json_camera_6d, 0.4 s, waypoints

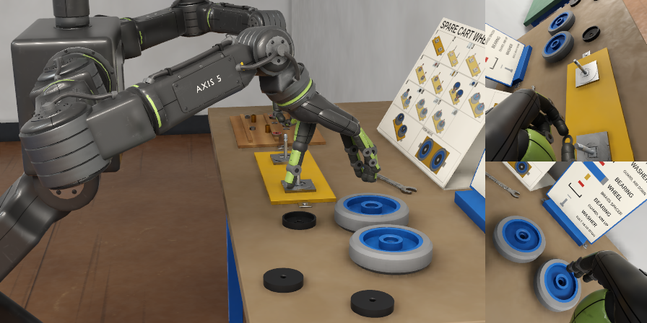R 124 21 1161, 2 95 30, 94 -12 32, 96, tips 15 -12 123, 21 106 124, 4 106 125, -13 107 122, -28 104 102. L 91 -73 1629, 2 96 29, -46 -25 85, 4, tips 18 -33 107, 19 -58 108, 7 -45 65, -10 -42 58, -21 -41 53. Base. Camera 508, -2 -95 -31
{"right": {"position": [0.124, 0.021, 1.161], "rotation": [-0.342, -0.276, 0.898, 0.940, -0.117, 0.322], "gripper": 0.096, "thumb": [0.015, -0.012, 0.123], "index": [0.021, 0.106, 0.124], "middle": [0.004, 0.106, 0.125], "ring": [-0.013, 0.107, 0.122], "little": [-0.028, 0.104, 0.102]}, "left": {"position": [0.091, -0.073, 1.629], "rotation": [-0.887, 0.156, -0.435, -0.462, -0.250, 0.851], "gripper": 0.004, "thumb": [0.018, -0.033, 0.107], "index": [0.019, -0.058, 0.108], "middle": [0.007, -0.045, 0.065], "ring": [-0.010, -0.042, 0.058], "little": [-0.021, -0.041, 0.053]}, "base": [0.000, 0.000, 0.000]}

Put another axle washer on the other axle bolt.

{"right": {"position": [0.124, 0.021, 1.161], "rotation": [-0.342, -0.277, 0.898, 0.940, -0.117, 0.322], "gripper": 0.096, "thumb": [0.015, -0.012, 0.123], "index": [0.021, 0.106, 0.124], "middle": [0.004, 0.106, 0.125], "ring": [-0.013, 0.107, 0.122], "little": [-0.028, 0.104, 0.102]}, "left": {"position": [0.091, -0.057, 1.634], "rotation": [-0.887, 0.156, -0.435, -0.461, -0.249, 0.851], "gripper": 0.000, "thumb": [0.018, -0.037, 0.104], "index": [0.019, -0.053, 0.106], "middle": [0.007, -0.045, 0.065], "ring": [-0.010, -0.041, 0.058], "little": [-0.021, -0.041, 0.053]}, "base": [0.000, 0.000, 0.000]}
